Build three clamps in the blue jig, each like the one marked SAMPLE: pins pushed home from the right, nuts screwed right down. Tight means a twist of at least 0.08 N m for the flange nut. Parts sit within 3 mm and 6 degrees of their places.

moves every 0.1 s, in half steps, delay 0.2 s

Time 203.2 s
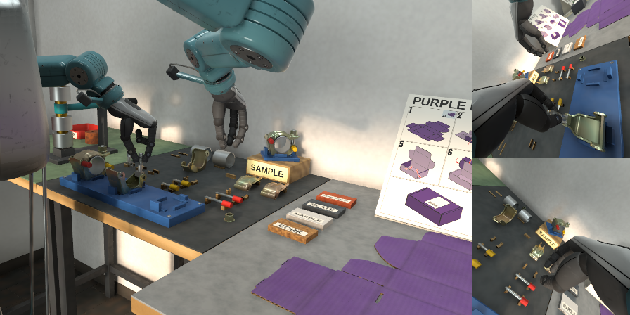C515 R499549464499600500558500581017t515531624i521563625m504563625e509492375 L449562472503600503403504477000t517464624i518444626m506455563e352515480

L514482504495506536500
L518478503495506534500
L518482501494506530500
L516488502496506524500
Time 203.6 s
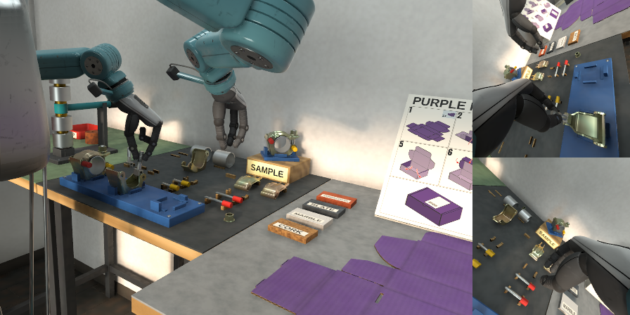C515 R499549464499600500558500581017t515531624i521563625m504563625e509492375 L449561472489599500403489479000t518464624i518444626m506455563e361511482

L510492501498504514500
L504496499
hold
hold
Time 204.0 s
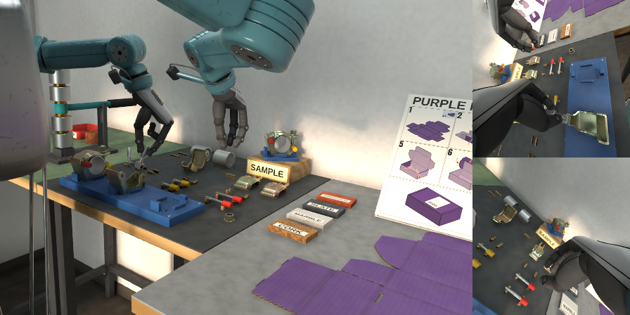C515 R499549464499600500558500581017t515531624i521563625m504563625e509492375 L452557473469595498406469484000t518464624i518444626m506455563e372506482

L498508501502498494500
L495516503503498490500
L495516503
L499512502
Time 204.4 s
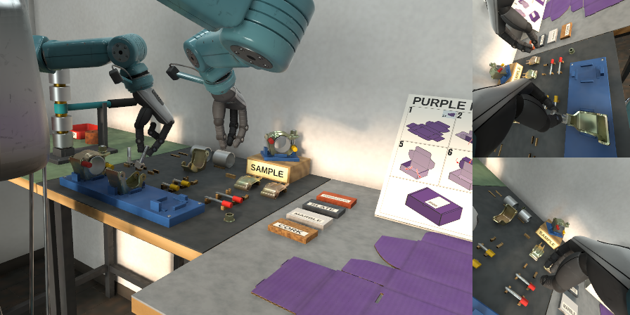C515 R499549464499600500558500581017t515531624i521563625m504563625e509492375 L452558473470595499406470484000t518464624i518444626m506455563e372507482

hold
L502502499
L503500497
L505500497501500498500
